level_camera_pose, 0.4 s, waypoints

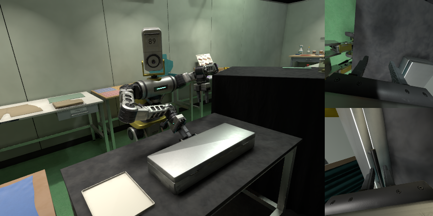R 112 481 944, 50 56 -67, -33 83 45, 24. L 261 375 1264, 8 99 -12, 59 -14 -79, 59. Base. Camera 557, -2 31 95, 100 6 0
R528620486550556433467583545024 L565594566508599488559486421059 B500500500

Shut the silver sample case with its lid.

R525617490550556434467583545024 L565594566508599489559486420076
